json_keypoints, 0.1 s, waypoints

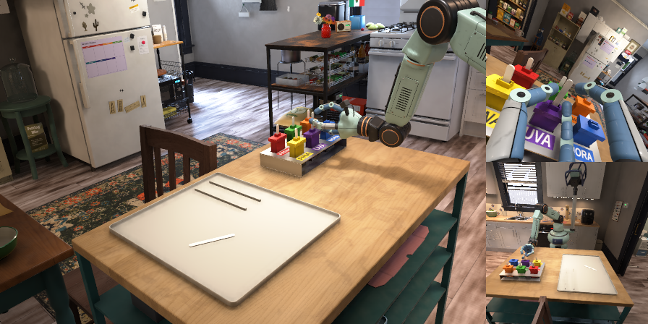R 681 -178 144, 100 8 0, 8 -100 1, 30, tips 0 -23 147, 20 11 147, -20 11 147. Base. Camera -31 920 574, 63 -66 -40, -74 -67 -6
{"arm": {"points": [561.5, -188.4, 143.9, 678.9, -153.4, 144.0, 683.1, -203.1, 144.2], "thumb": [0.0, -23.5, 146.7], "index": [19.5, 11.5, 146.8], "middle": [-19.7, 11.0, 146.6]}, "base": [0.0, 0.0, 0.000]}

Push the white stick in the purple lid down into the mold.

{"arm": {"points": [553.1, -186.7, 163.7, 670.9, -152.8, 163.7, 674.7, -202.9, 164.2], "thumb": [0.0, -23.3, 147.3], "index": [20.2, 12.0, 146.6], "middle": [-20.2, 11.0, 146.7]}, "base": [-0.5, 0.2, 0.000]}
